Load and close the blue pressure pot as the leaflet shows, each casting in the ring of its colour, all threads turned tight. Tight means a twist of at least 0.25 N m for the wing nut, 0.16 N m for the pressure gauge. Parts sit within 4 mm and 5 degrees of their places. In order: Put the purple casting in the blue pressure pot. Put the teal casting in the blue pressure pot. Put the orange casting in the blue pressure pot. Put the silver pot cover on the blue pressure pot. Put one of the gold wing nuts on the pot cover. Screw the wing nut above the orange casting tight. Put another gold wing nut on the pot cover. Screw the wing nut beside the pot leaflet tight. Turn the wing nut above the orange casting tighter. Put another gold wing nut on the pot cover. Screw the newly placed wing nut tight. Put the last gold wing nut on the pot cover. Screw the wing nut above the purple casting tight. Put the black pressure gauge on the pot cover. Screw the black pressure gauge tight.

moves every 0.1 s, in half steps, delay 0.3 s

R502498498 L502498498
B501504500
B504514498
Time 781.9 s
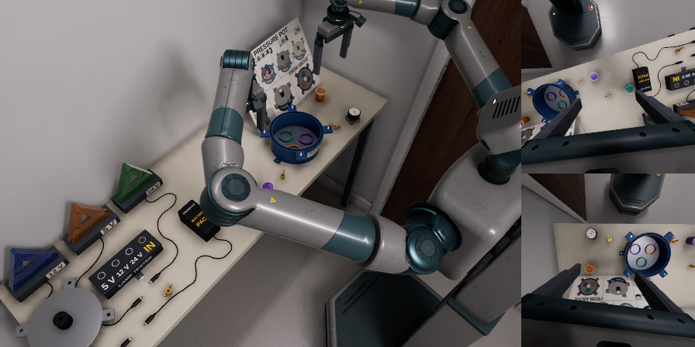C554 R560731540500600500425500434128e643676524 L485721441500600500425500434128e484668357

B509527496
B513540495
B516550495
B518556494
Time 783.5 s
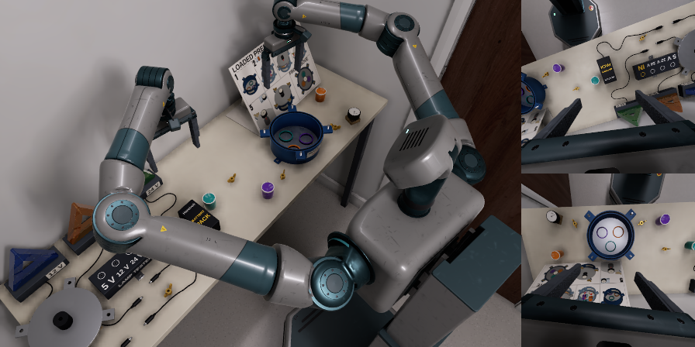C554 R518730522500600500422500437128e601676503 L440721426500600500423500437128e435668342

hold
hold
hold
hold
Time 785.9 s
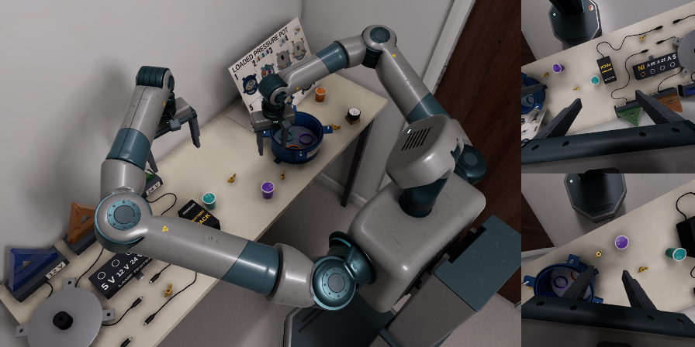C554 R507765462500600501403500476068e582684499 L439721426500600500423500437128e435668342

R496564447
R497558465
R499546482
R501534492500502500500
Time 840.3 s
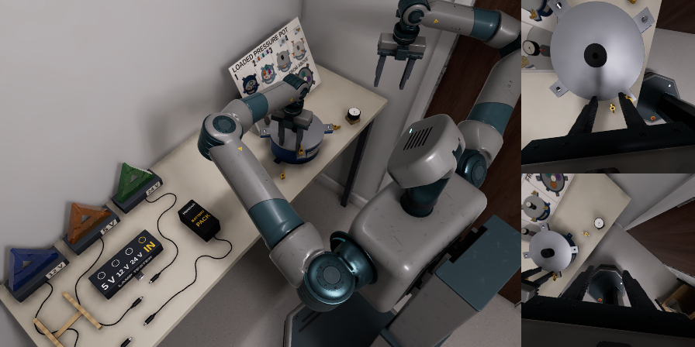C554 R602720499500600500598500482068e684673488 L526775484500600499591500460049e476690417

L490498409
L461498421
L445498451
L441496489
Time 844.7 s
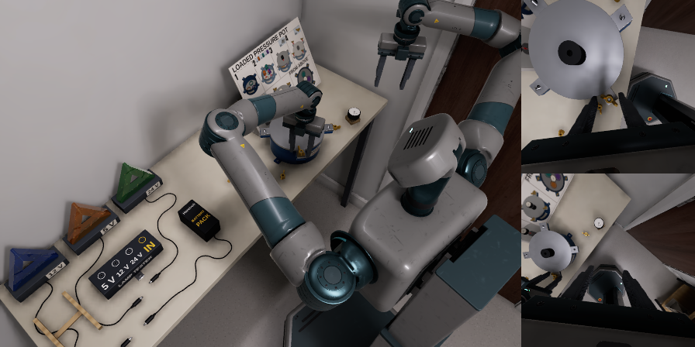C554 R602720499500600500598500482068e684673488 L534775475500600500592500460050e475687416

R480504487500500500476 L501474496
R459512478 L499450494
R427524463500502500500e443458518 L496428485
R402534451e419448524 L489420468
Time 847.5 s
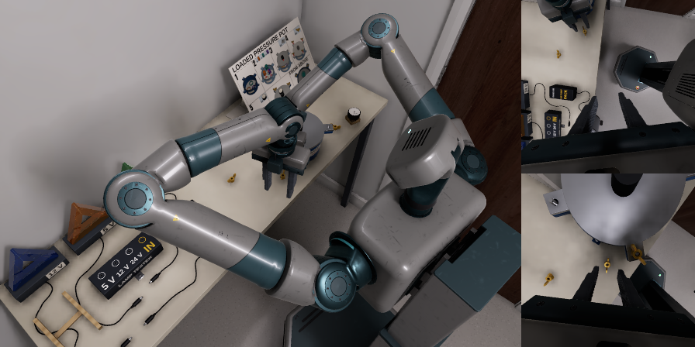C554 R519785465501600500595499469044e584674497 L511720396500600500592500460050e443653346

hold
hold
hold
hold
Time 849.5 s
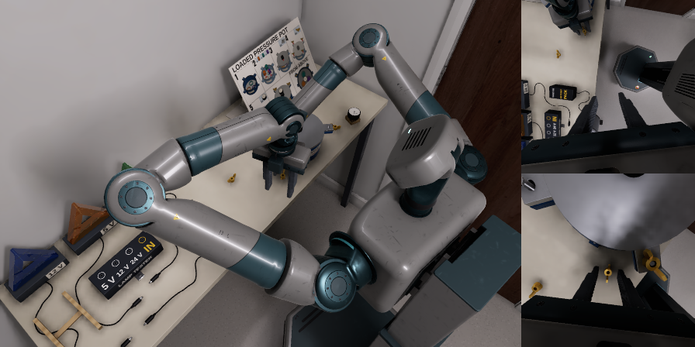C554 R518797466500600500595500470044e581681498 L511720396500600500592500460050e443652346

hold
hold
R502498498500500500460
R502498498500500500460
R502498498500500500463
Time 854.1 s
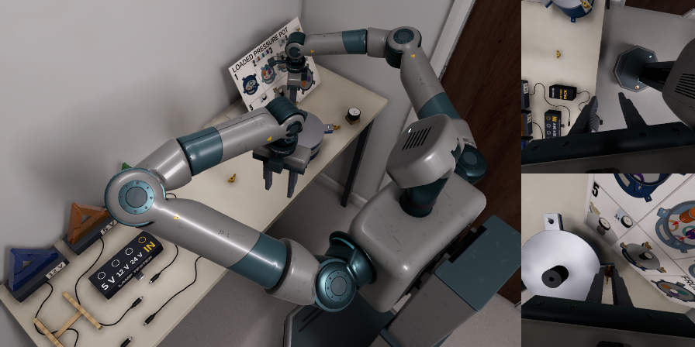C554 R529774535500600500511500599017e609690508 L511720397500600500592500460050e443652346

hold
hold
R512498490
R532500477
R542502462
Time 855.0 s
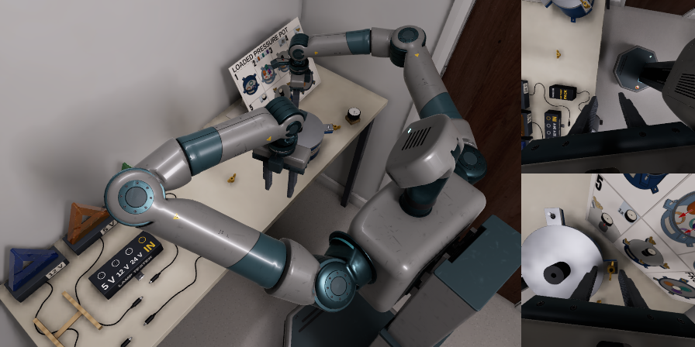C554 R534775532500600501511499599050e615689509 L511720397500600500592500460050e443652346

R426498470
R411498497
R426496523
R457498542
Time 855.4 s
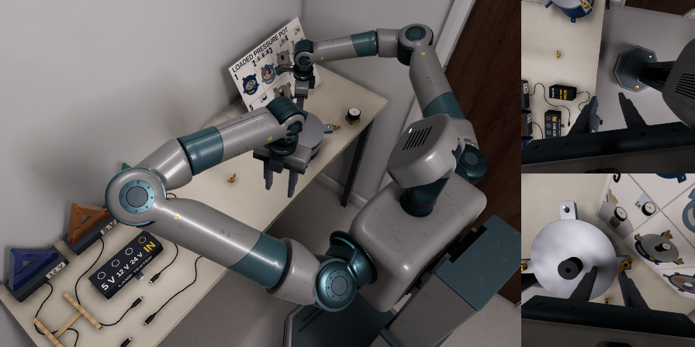C554 R533775524500600501511499599051e614689509 L511720397500600500592500460050e443652346

R492498553
R531498547
R575498528e565494510
R591498500
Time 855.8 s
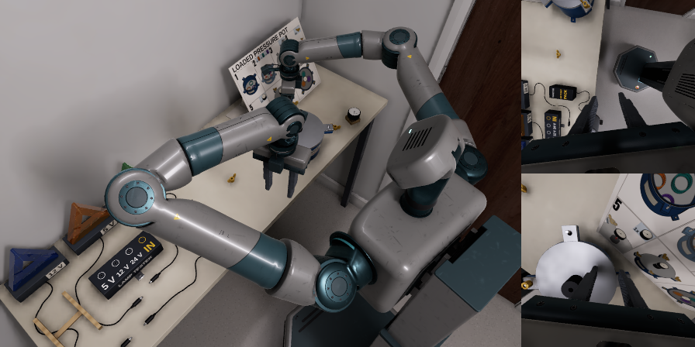C554 R523775527501600499511501599049e604691507 L511720396500600500592500460050e443652346

R579498472
R546498452
R511496443
R469498451
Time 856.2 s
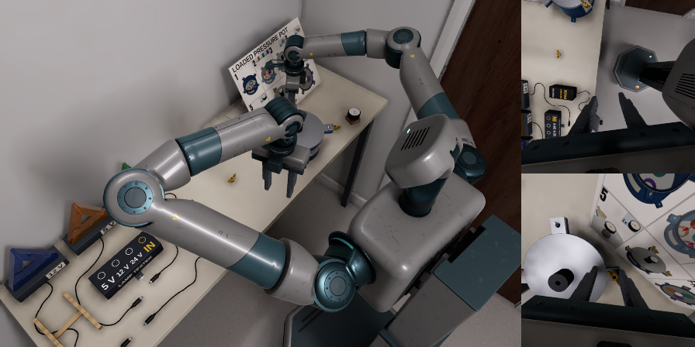C554 R531775531500600500510500599050e615690509 L511720397500600500592500460050e443652346

R426498470
R411498497
R426498523
R457498542
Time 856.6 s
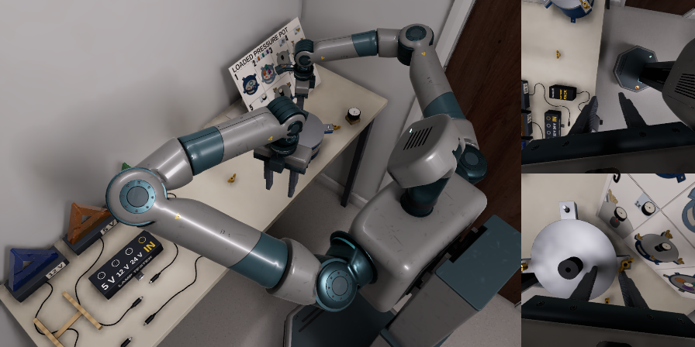C554 R533775524500600500511500599051e614689509 L511720397500600500592500460050e443652346

R492500553
R532498545
R575498528e565494510
R591498502
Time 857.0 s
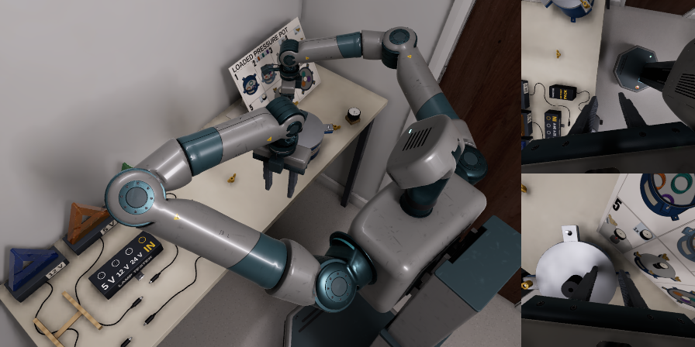C554 R523775527501600499511501599049e604691507 L511720396500600500592500460050e443652346

R583498472
R546496452
R509496443
R469498453
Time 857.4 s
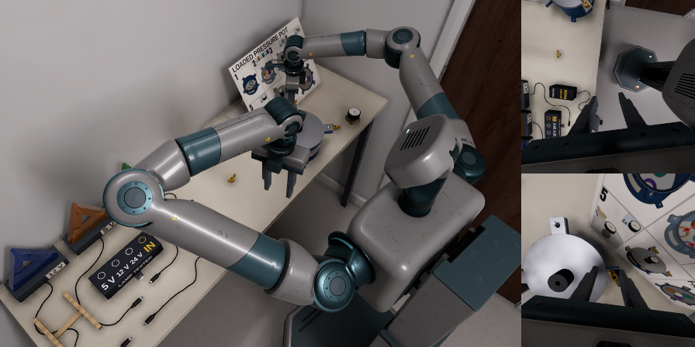C554 R531775531500600500510500599050e615690509 L511720397500600500592500460050e443653346

R426498470
R411498497
R426498523
R457498542
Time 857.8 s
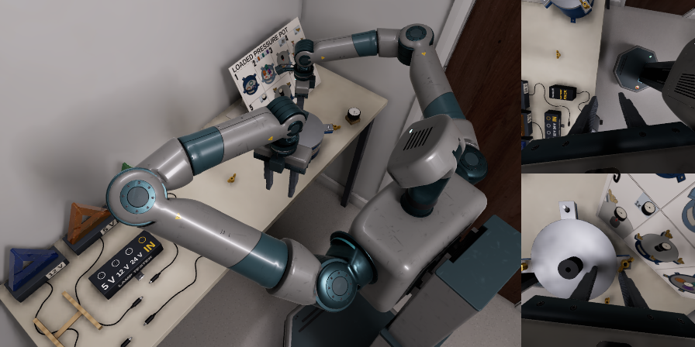C554 R533775524500600500511500599050e614689509 L511720397500600500592500460050e443653346

R492500553
R532500545
R573498527
R591498500e583490513
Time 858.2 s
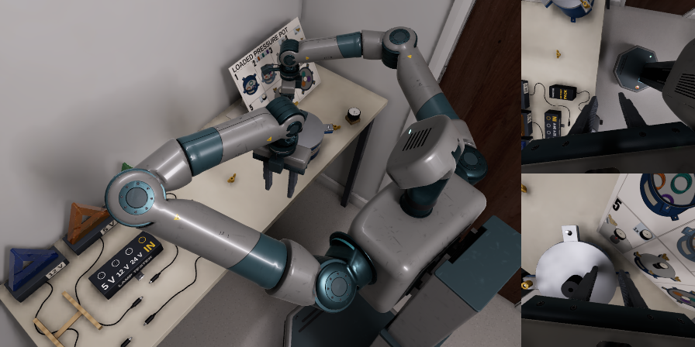C554 R523775527501600499511501599049e604691507 L511720396500600500592500460050e443653346

R579498472
R548496453
R511498441
R469498451
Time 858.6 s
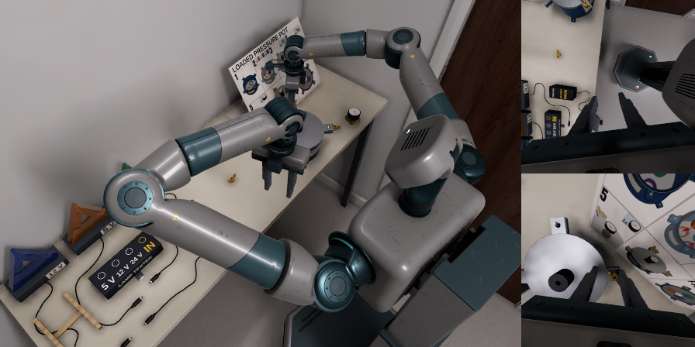C554 R531775531500600500510500599050e615690509 L511720397500600500592500460050e443652346

R426498470
R411498499
R426498523
R457498542
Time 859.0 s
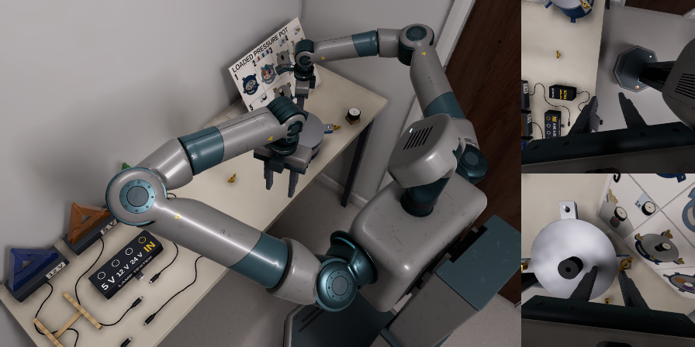C554 R533775524500600500511500599051e614689509 L512720397500600500592500460050e443652346

R490498553
R523498548
R550498530
R558500519
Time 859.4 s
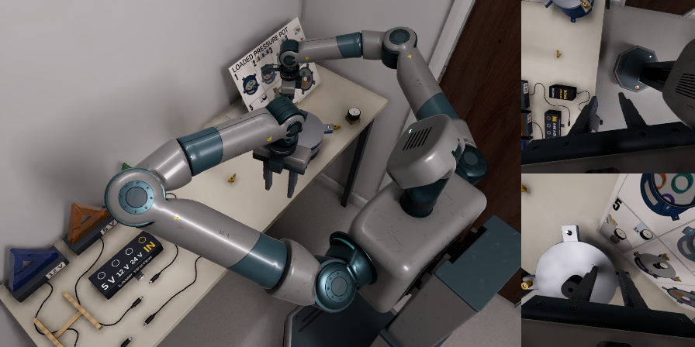C554 R523775527501600499511501599049e604691507 L511720396500600500592500460050e443652346

R541502520
R521502521
hold
hold
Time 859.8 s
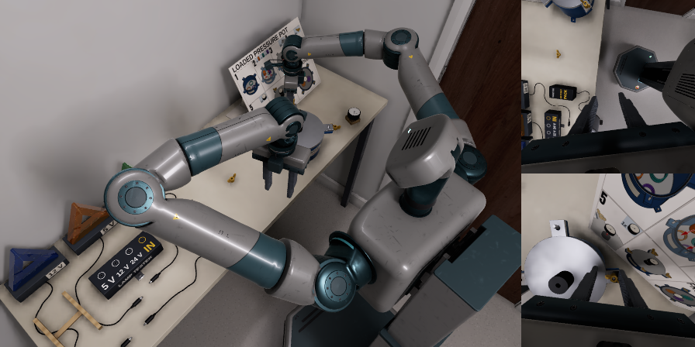C554 R528775532500600500510500599050e610691509 L511720396500600500592500460050e443652346

R498498502
hold
hold
hold
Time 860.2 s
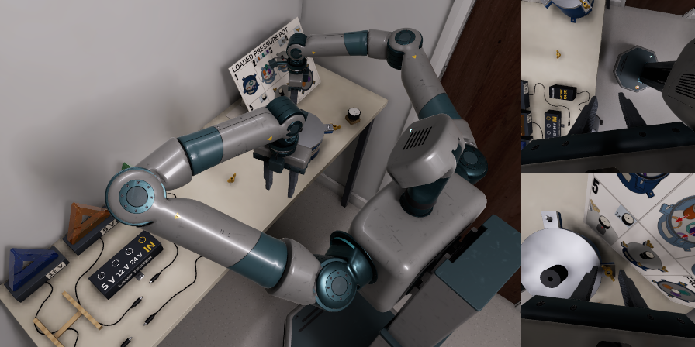C554 R530776535500600500511500599050e610692509 L511720397500600500592500460050e443652346

R502498498500500500460
R500498498500500500460
R501498496500500500460
R502498498
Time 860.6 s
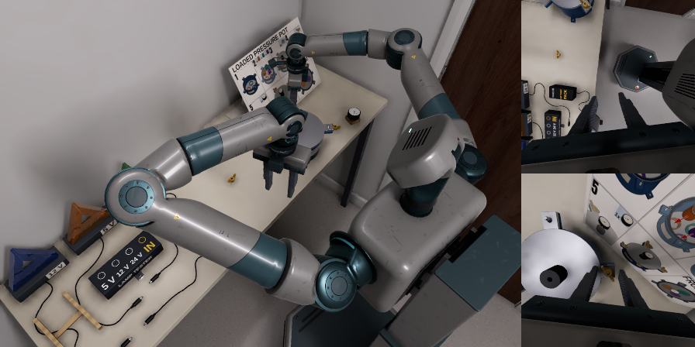C554 R530776535500600500510500599040e610692509 L511720397500600500592500460050e443652346

R502498498502520500500e490494498
R502498498502556500500
R500498498502592500500
R500498498500614500500
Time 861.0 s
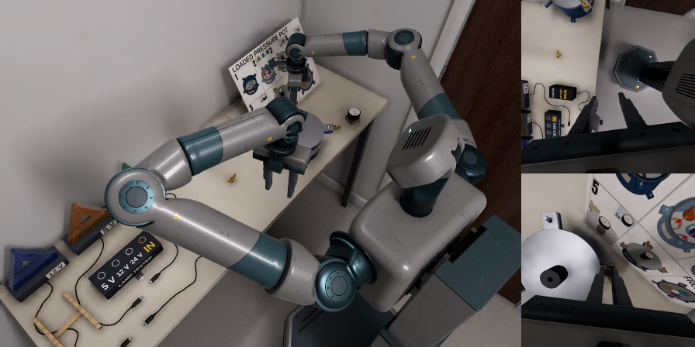C554 R530776535500600500512500599016e609692509 L511720397500600500592500460050e443652346

R502498498500618500500
R502498500500614500500e488488496
R502498500500608500500
R502498500500606500500
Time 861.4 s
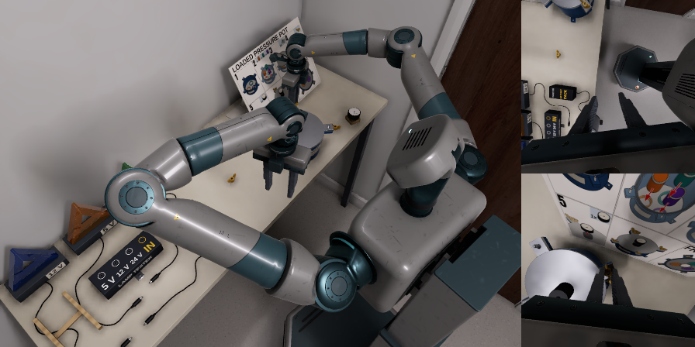C554 R529776535500600500561500579016e609690508 L511720396500600500592500460050e443652346

R502498500500588500500
R502498500500558498500
hold
hold
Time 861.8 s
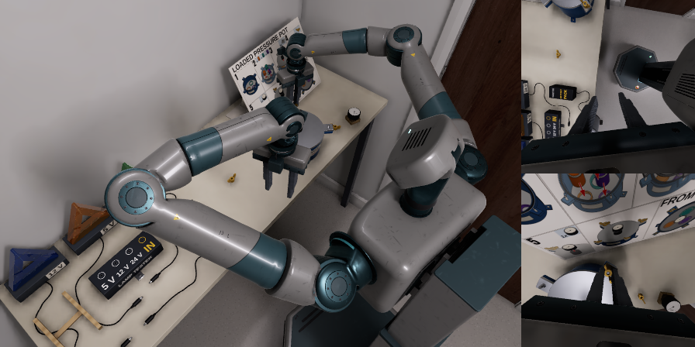C554 R529776535499600499594501535017e609688508 L511720396500600500592500460050e443652346

hold
R502498498500506500500
hold
hold
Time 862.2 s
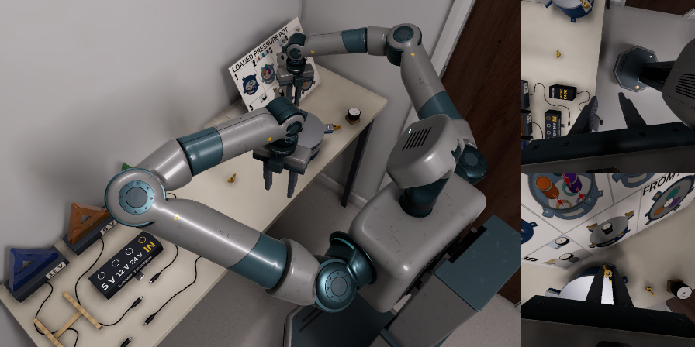C554 R529776535500600500597500525018e608688508 L511720396500600500592500460050e443652346

hold
R504498499500506500536
hold
R502498498
hold
R500486498
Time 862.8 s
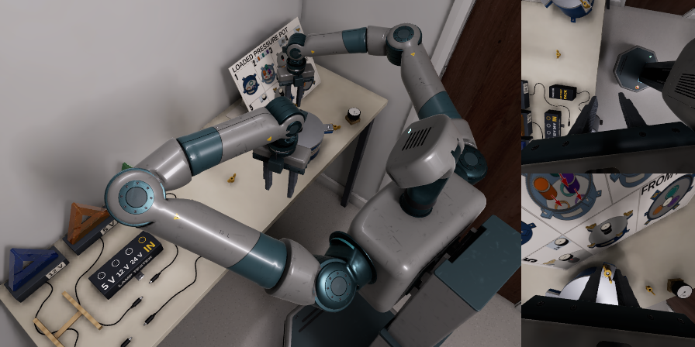C554 R530776535500600500597500523054e609688508 L511720397500600500592500460050e443652346

R500464498
R501444494502494500500
R502436486502484500500
R503440470500464500500
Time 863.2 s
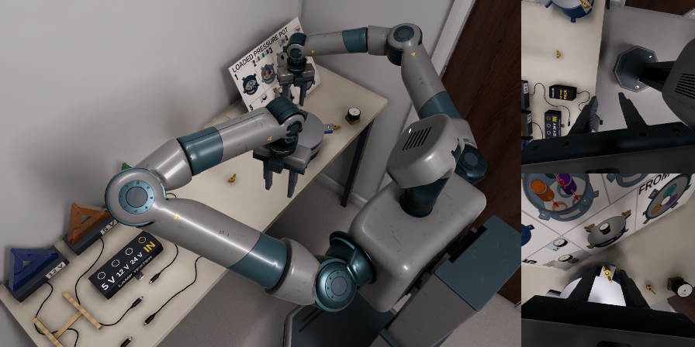C554 R530774535500600500598500522054e609687508 L511720397500600500592500460050e443652346

R501450454500438500500
R501460438500414500500e510482498
R503470426500398500500e512484498
R505478416500390500500
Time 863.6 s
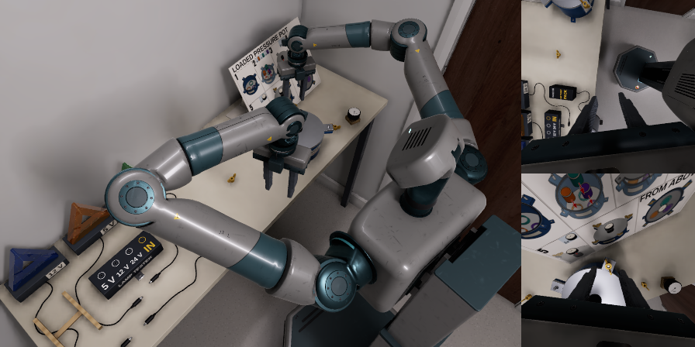C554 R530765532500600500593500537054e611682507 L511720396500600500592500460050e443652346

R505482412500386500500
R506484410500384500500
R506488410500384500500
R508490410500384500500e502500500
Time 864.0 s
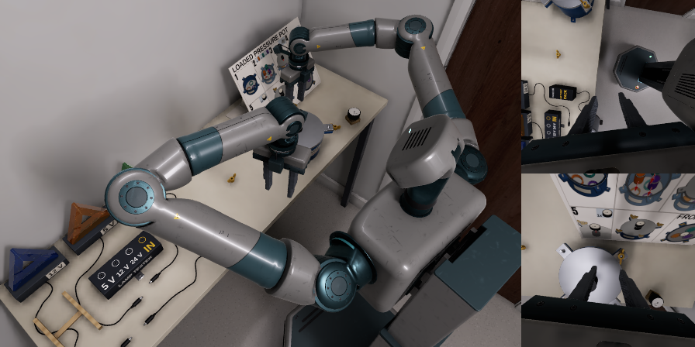C554 R530761519499600500558500582054e614680507 L511720397500600500592500460050e443652346

R508492410500386498500e498498500
R508490410500386498500e496498499
R508490410498386498500e494504501
R510492410498386500500e494506501
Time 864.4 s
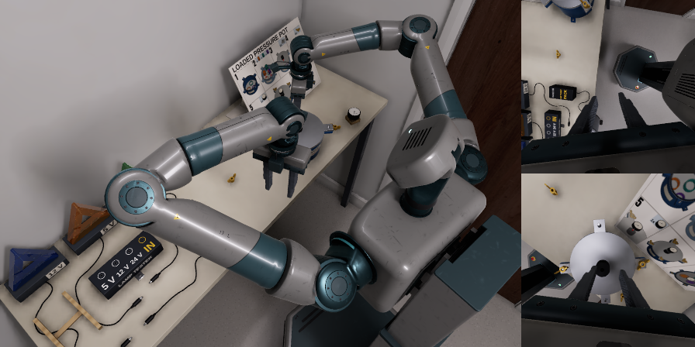C554 R531760506499600501498499600054e616679507 L511720397500600500592500460050e443652346

R511492413498386500500e494506501
R511492417498392500500e490506500
R512494421500398500500e490506500
R511500429500412500500e486506500
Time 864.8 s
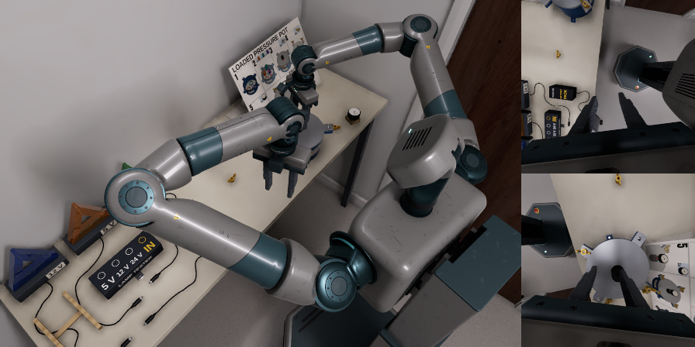C554 R532759492500600500440499580054e615679507 L511720397500600500592500460050e443652346

R510510437500426500500e484508500
R508522447498446500500
R506534458498468500500
R504540472
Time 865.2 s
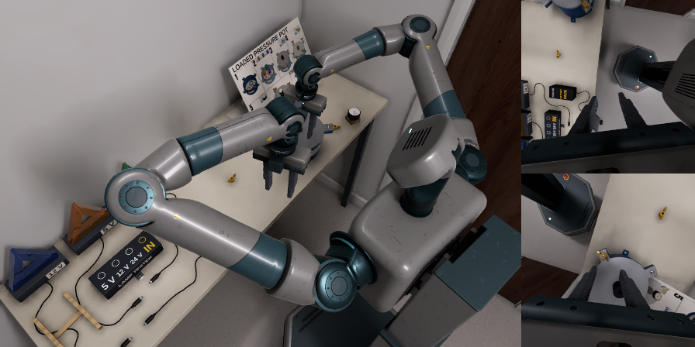C554 R533759480500600501409499540054e614680507 L511720396500600500592500460050e443652346

R502538484
R501526492
R503514496500500500500
R503506496
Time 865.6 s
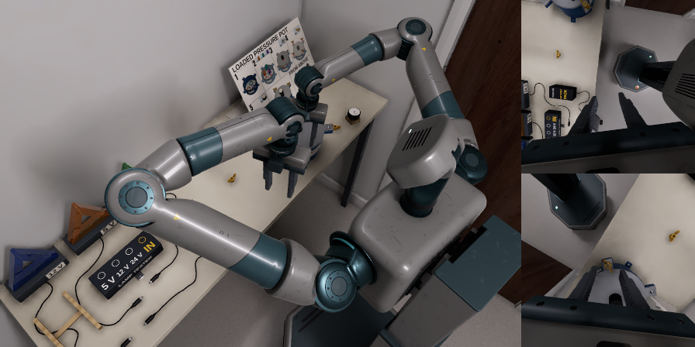C554 R534764475500600500404500527054e612683507 L511720397500600500592500460050e443652346

hold
hold
hold
R502514498
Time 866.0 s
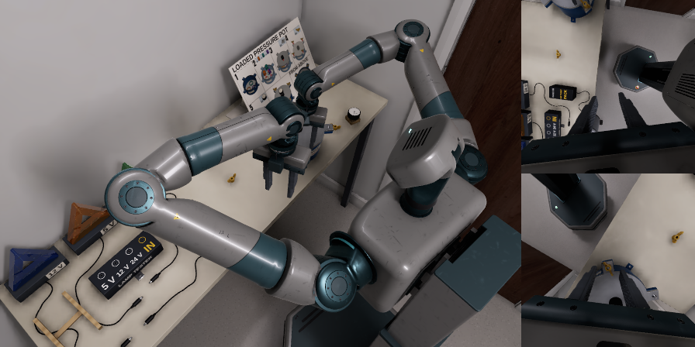C554 R534766475500600500404500527054e611684508 L511720396500600500592500460050e443652346

R502530498
R502542498
R502544500
R500536498
R500526498
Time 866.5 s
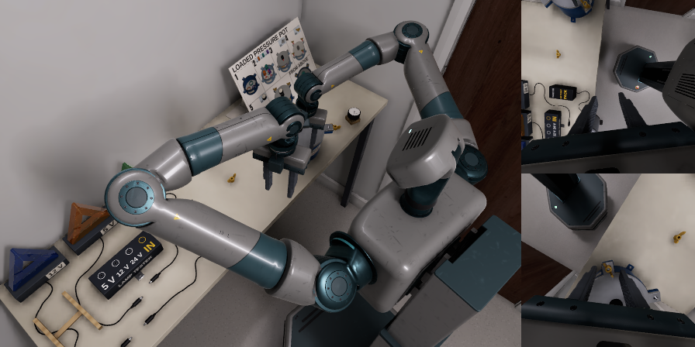C554 R534770475500600500404500527054e611686508 L511720396500600500592500460050e443652346

hold
R502506498
hold
hold
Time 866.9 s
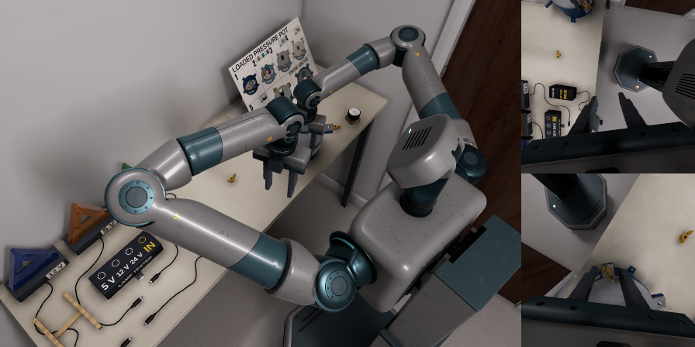C554 R534775475500600500404500527054e610690508 L511720397500600500592500460050e443652346

hold
R500498498500500500460
R500498498500500500460
R500498498500500500460
R502498498500500500483
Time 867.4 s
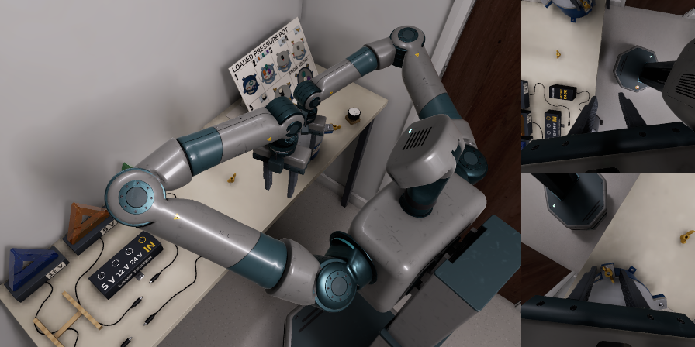C554 R534776475500600500404500527043e610690509 L511720397500600500592500460050e443652346

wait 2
R502498498500524500500
R502498498500566500500e494492497
R502498498500606500500
R502498498500630500500
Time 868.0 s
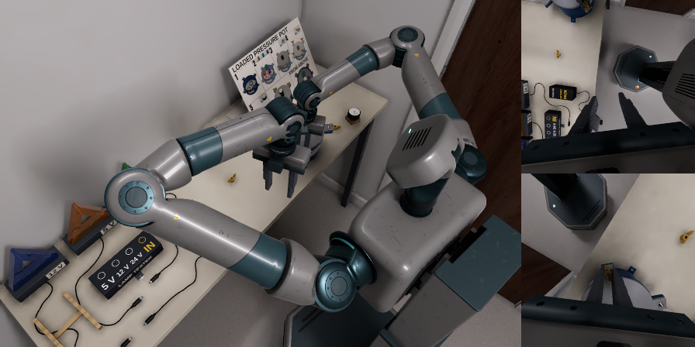C554 R534775475500600500404500527016e610690508 L511720396500600500592500460050e443652346

R502498498500634500500e496490497
R502498498500624500500
R502498498500614500500
R502498498500606500500
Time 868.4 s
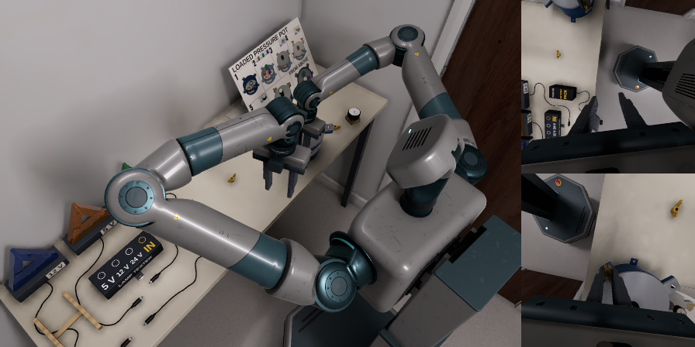C554 R534776475500600500431500573016e610688508 L511720396500600500592500460050e443652346

R502498498500588500500e494492497
R502498498500560500500
hold
hold
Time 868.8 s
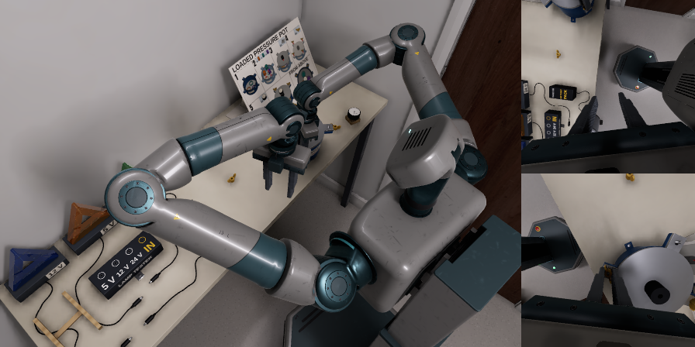C554 R534776475500600500485500599017e610687508 L511720397500600500592500460050e443652346

hold
hold
hold
R502498498500506500537
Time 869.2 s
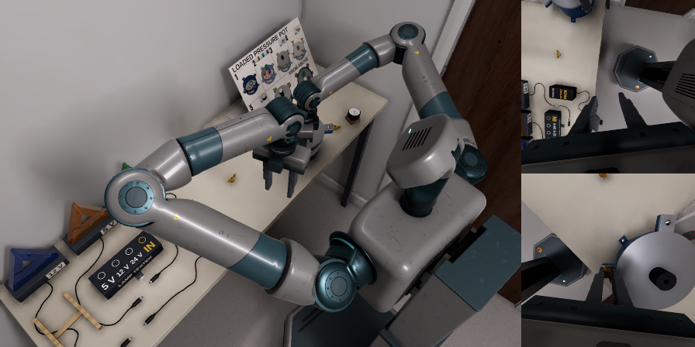C554 R534776475500600500501500600017e609686508 L511720397500600500592500460050e443652346

hold
hold
hold
R502486500
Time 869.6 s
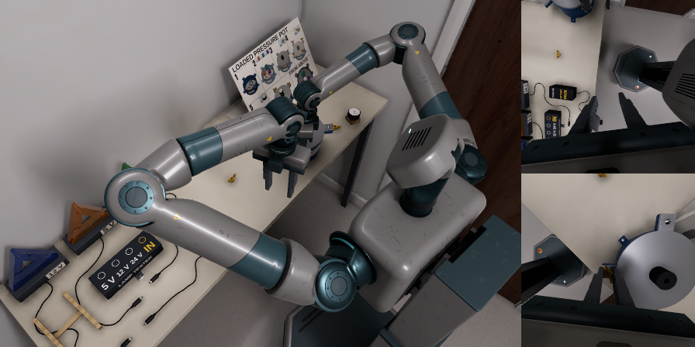C554 R534776475500600500503500600052e609686508 L511720396500600500592500460050e443652346

R502464500
R496448497500498500500
R487442494500496500500
R467456491500486500500
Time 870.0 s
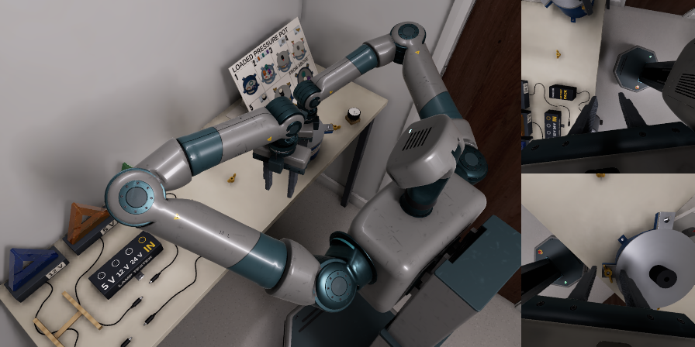C554 R534774475500600500504500600054e610685508 L511720397500600500592500460050e443652346

R440474485500474500500
R416496481500462500500
R400512477500456500500e394514476
R393522473500452500500
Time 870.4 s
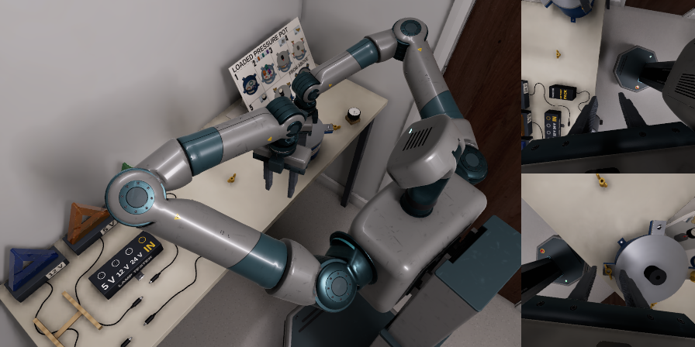C554 R530767474500600500498500600054e607682506 L511720396500600500592500460050e443652346

R391526473500450500500
R391526473502448502500
R391526473502448502500
R389526473502448502500
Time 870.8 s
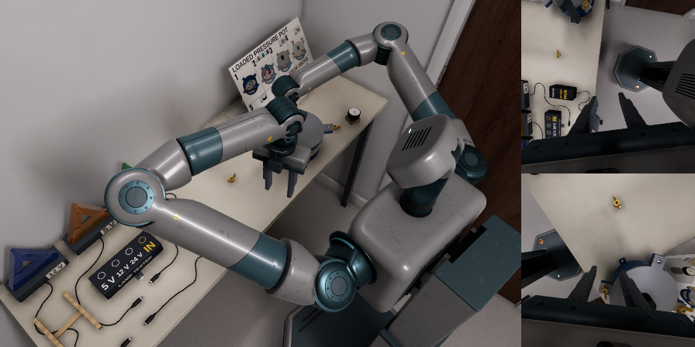C554 R513769471501600499474501596054e590684502 L511720397500600500592500460050e443652346

R389526473500448502500
R389524473500448502500
R391524473500448502500
R398528476502452502500
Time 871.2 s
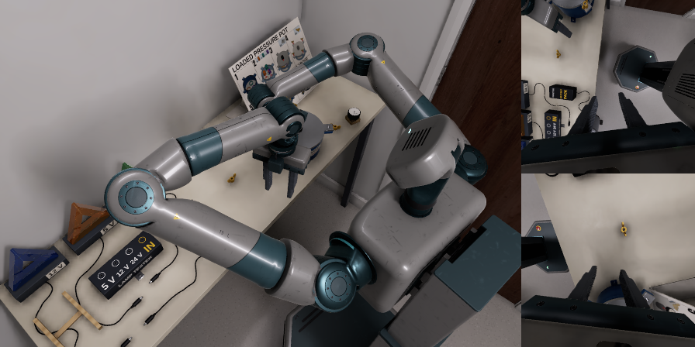C554 R496774467501600500447501585054e574690496 L511720396500600500592500460050e443652346

R410534478502458502500
R430542483502468502500
R451550488502480502500
R471550493
